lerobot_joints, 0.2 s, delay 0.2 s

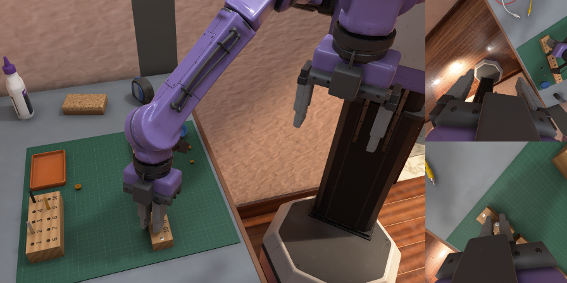R joints 117 -6 -21 69 49 -50 -23, 651 -314 44, 21 3 -98, 14 -99 0, 17. L joints 136 -14 39 48 16 -108 73, 547 -44 318, 0 0 -100, 0 -100 0, 94. Torso joints 762. Camera 1012 7 675, -66 -35 -67, -48 88 1
{"right_j1.pos": 116.7, "right_j2.pos": -5.9, "right_j3.pos": -21.1, "right_j4.pos": 69.1, "right_j5.pos": 49.4, "right_j6.pos": -49.7, "right_j7.pos": -23.1, "right_grip.pos": 18, "left_j1.pos": 135.8, "left_j2.pos": -14.1, "left_j3.pos": 39.4, "left_j4.pos": 48.4, "left_j5.pos": 16.4, "left_j6.pos": -107.5, "left_j7.pos": 72.9, "left_grip.pos": 100, "t1.pos": 761.6}

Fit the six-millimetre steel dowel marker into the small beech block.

{"right_j1.pos": 123.5, "right_j2.pos": -5.1, "right_j3.pos": -23.1, "right_j4.pos": 79.2, "right_j5.pos": 51.3, "right_j6.pos": -47.7, "right_j7.pos": -27.1, "right_grip.pos": 18, "left_j1.pos": 135.8, "left_j2.pos": -14.2, "left_j3.pos": 39.4, "left_j4.pos": 48.4, "left_j5.pos": 16.4, "left_j6.pos": -107.5, "left_j7.pos": 72.9, "left_grip.pos": 100, "t1.pos": 762.1}
